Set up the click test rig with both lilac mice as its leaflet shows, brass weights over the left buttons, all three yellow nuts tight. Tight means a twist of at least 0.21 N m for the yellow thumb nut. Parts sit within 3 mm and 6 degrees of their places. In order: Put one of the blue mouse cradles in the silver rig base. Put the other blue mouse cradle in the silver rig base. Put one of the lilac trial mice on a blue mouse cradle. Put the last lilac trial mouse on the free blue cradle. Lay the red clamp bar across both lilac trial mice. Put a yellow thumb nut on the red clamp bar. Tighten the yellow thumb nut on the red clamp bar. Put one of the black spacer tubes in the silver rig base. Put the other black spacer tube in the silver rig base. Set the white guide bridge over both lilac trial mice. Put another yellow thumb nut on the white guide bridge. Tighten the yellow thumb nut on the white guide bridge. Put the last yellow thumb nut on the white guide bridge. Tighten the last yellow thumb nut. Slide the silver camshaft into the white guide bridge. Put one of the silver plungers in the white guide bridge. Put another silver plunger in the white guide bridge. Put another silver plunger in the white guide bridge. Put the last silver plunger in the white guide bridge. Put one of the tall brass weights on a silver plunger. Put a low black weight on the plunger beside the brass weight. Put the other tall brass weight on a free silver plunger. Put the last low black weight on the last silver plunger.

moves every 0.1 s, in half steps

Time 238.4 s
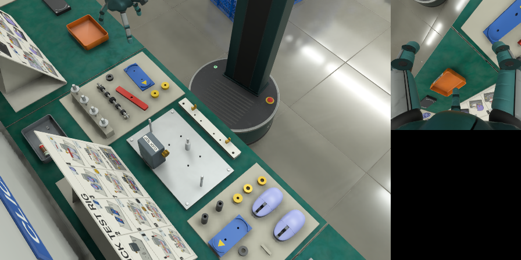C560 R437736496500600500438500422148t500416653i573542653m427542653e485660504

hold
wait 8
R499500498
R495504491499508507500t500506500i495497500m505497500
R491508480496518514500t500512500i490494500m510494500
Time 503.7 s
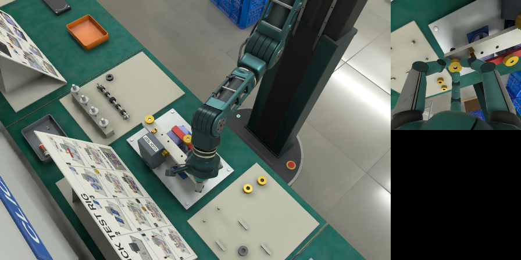C560 R509742347503599511522489597023t500480652i516509652m482510652e549677412

Ri483491490m518488489
Rt500513494i483491490m518488489
Rt500511496i486493493m515490492
Rt500504498i494497497m506496497
R503498500500498500500t500499500i501500500m499500500
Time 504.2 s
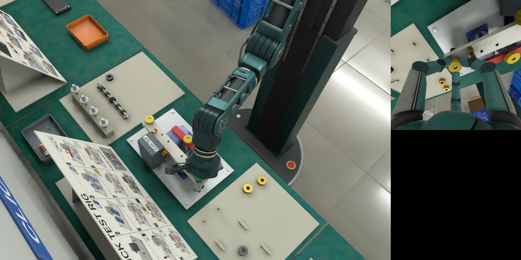C560 R510742347503599510524489597024t500479652i517510652m482510652e550677412

R503498500500490500500
R503496500500476500500t500499500i501501500m498501500
R503496500500442500500t500498500i501501500m498501500
R503496500500406500500t500498499i502501499m498501500
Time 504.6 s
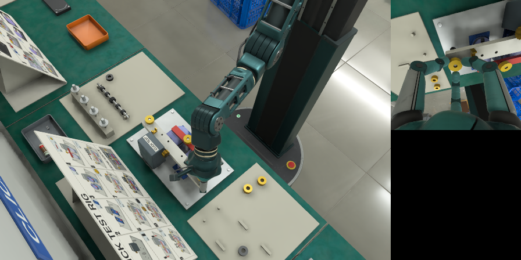C560 R510742347499599511492489599029t500476652i519511653m480512652e549676412

R500498500500390500500
R499498498499386498500t500500499
R499500498499386498500t500501500
R500500500499388498500
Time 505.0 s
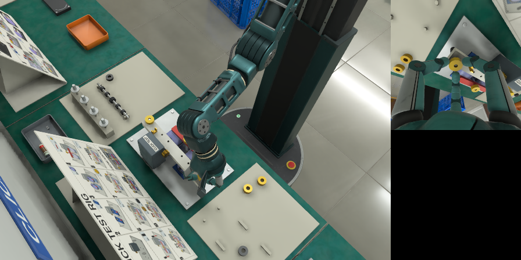C560 R510742347491599506420489559031t500476651i520512652m479512652e542672406

R500498500500388500500t500500501i502501501m499501500
R500498500500386500500t500499501
R500500500502388499500
R498500501502388499500t500499500
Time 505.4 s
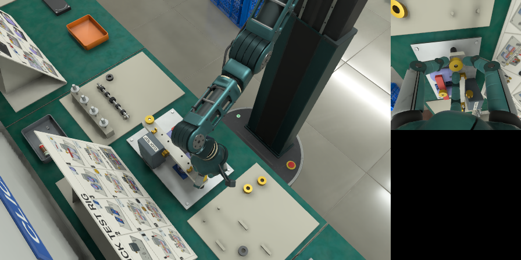C560 R510742347489599497403489479033t500475652i522513652m478513652e537664397

R500498500502386499500t500499500
R500498500500386500500
R500498500500388500500
R500500500501388502500
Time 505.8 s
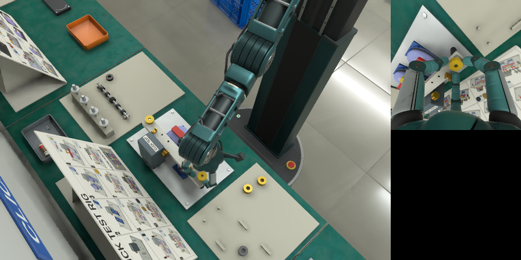C560 R510742347495599490453489413034t500474652i522513653m478513652e537659390

R500500500501386502500
R500500500500386500500
R500500500500388500500
R500500500500388500500
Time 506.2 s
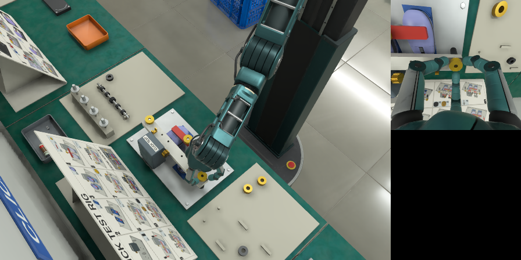C560 R510742347504599490535489407034t500474652i522513653m478513652e543663392

R500500500498388501500
R500500500498386501500
R500500500500386503500
R502502499500388503500
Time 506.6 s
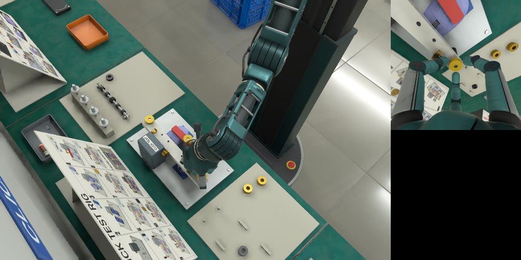C560 R510741347510599497593490466034t500474652i522513653m478513652e549671400

R502502499500388500500
R500504500500388500500
R500504500500390500500
R500504500499394498500
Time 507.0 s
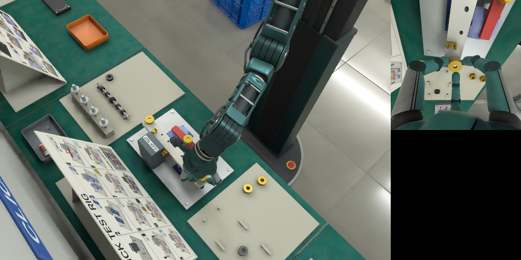C560 R510742347509599506588489546034t500474652i522513653m478513652e552676409

R499502498497428500500
R498500501498472501500
hold
R500500500
Rt500501500i498499500m501499500
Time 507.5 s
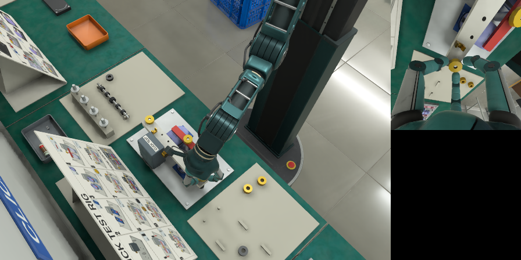C560 R510742347507599507575490565034t500474652i522513653m478513652e552677411

R500500500t500504500i496497500m504498500
Rt500504500
R501500502500504500500t500504500i495497500m504498500
R500500500500512500500t500499500i495497500m504498500
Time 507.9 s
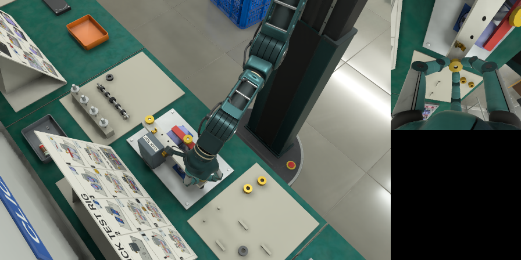C560 R510742347508599507576490564027t500478653i518510653m481511653e552677411

R500500500500530500500t500503499i496498498m503498498
R501502502500552500500t500514494i484491490m516491491
R501502502500578500500t500523489i474485481m527484482
R500500500500600500500t500528484i468481475m533481475
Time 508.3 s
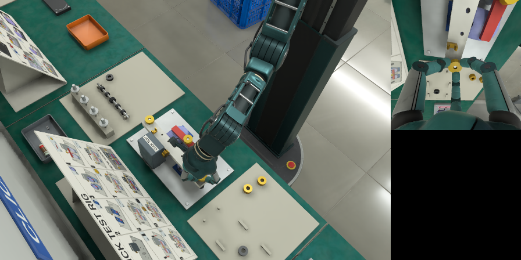C560 R510742347510599503595489531022t500480652i515509651m482510652e552676409

R500500500500610500500t500526485m533481475
R502498499500612500500
R502498499500612500500
R502498499502612499500m534481475
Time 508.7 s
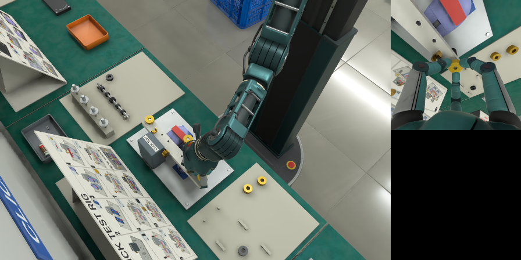C560 R510743348509599494586489450021t500481651i515509651m482510652e549671400

R499498498502612499500
R499498498502612499500
R499498498502612499500
R499498498502612499500
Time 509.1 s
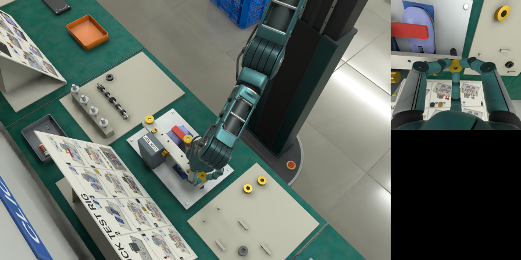C560 R510743347502599490521489403021t500481651i515509651m482510652e543663391

R497498500499614498500i469483477m534481475
R498498501499614498500i469483477m534481475
R498498501499614498500i468483477m534481475
R498498501500612497500i468483477m534481475
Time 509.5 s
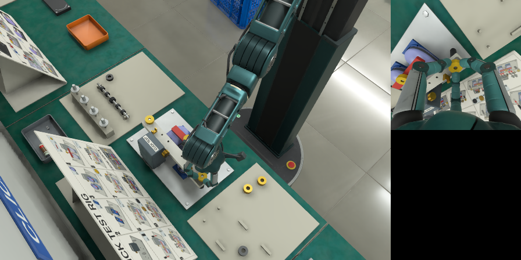C560 R510743347493599491441489420021t500481651i515509651m482510652e537658389

R498498501500612497500i468484477m534481475
R498498501499614498500i468484477m534482475
R497498503497614500500i468484477m534482475
R498498504497612500500i468484477m534482475
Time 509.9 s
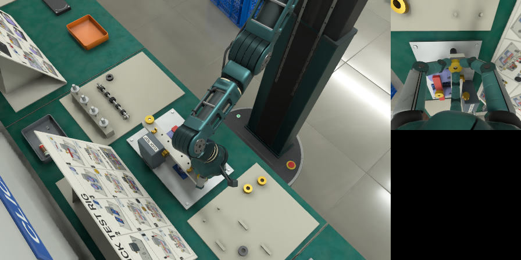C560 R510743347489599500401489491021t500481651i515509651m482510652e537663396

R500498503499612498500i468484477m534482475
R500498503499612498500i468484477m534482475
R500498503497614500500i468484477m534482475
R501498504498616501500i468484477m534482475
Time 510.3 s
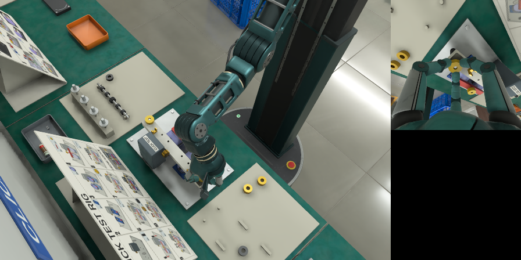C560 R510743347492599508427489567021t500481651i515509651m482510652e542671405

R501498504498614501500i468484477m534482475
R501498504498614501500i468485477m534482475
R503498503497598500500i468485477m534482475
R502498499497574503500t500527485i468485477m532483476
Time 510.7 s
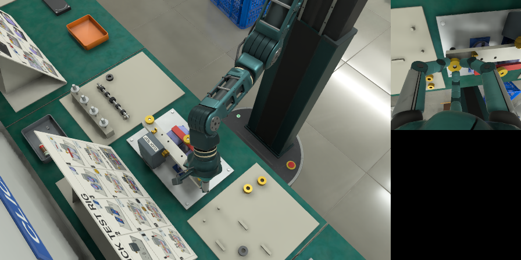C560 R510743348500599511496489599021t500478652i515509651m484509651e548676412

R499498496498552501500i468485477m531484477
R497498497500536500500i468485477m530484477
R497500500501520502500i466483476m530485478
R497500503501510502500i465483476m530485478
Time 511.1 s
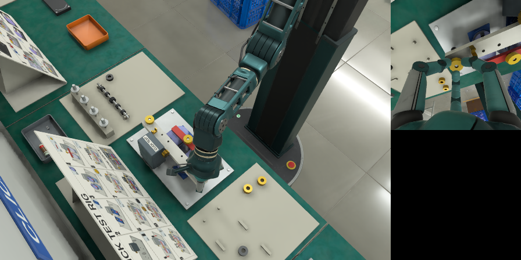C560 R510743347502599510522490597021t500481651i518510652m485509651e550677412

Ri465483476m530485478
Ri465483475m530485478
R497500503t500521488i469485480m527487482
Rt500509496i486493494m512494494
Rt500499500i500500501m500500501
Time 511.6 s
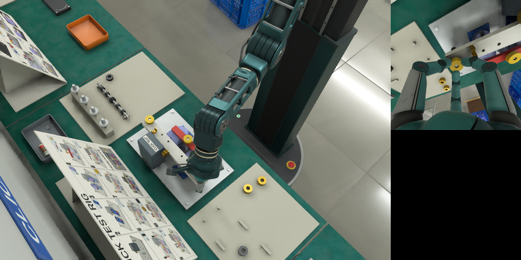C560 R510743347502599510523490597022t500481651i519511652m485509651e550677412

Rt500499500i501500500m499500500
Rt500499500i501500500m499501500
Rt500499499i501501499m499501499
Rt500496499i504502499m497502499
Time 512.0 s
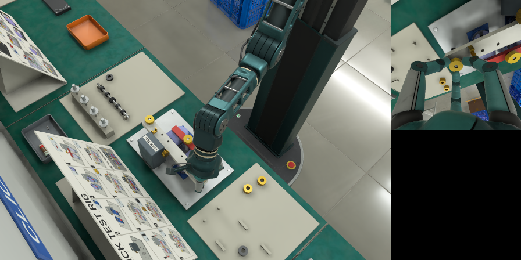C560 R510742347502599510524490597027t500478652i520512653m482510652e550677412

Rt500495500m495503500
Rt500495501i503502500m494503500
Rt500498501i504502501m496502501
hold
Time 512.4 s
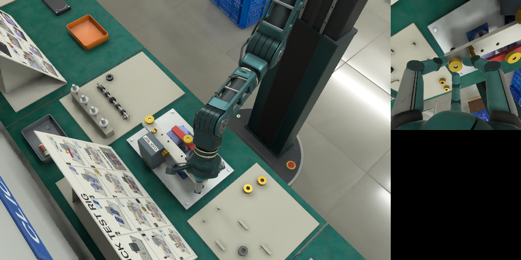C560 R510742347502599510524489596036t500472652i521512652m477513652e550677412

hold
R498498501i504503501
R498484501
R497470505i505503501
R485464523500504500500i501501500
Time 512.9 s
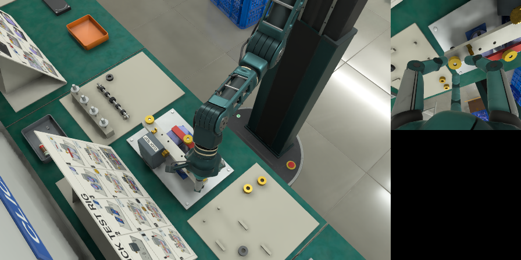C560 R510739347502599510524490596040t500473652i526515652m476514652e550677413

R469466547497508500500i499499500
R453478568497512500500
R445490583498516501500i498499500
R441498589497518503500
